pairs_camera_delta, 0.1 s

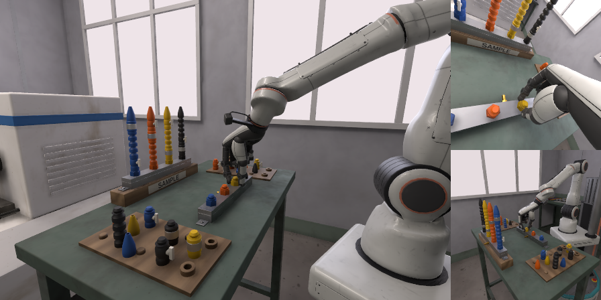R 31 94 717, -2 98 20, -45 -19 87, 2, tips 8 48 177, 35 79 178, 9 63 99, -14 59 88, -31 58 80. Base. Camera 1108, 1 -98 -20

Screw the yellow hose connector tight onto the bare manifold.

position x=+0 y=+0 z=+0 rotation rx=+0.0 ry=+0.1 rz=+0.0 grip=-2 thumb thumb_x=+15 thumb_y=+10 thumb_z=-4 index index_x=-7 index_y=-9 index_z=-4 middle middle_x=+0 middle_y=+0 middle_z=+0 ring ring_x=+0 ring_y=+0 ring_z=+0 little little_x=+0 little_y=+0 little_z=+0 | base forward=+0 left=+0 turn_left=+0.0
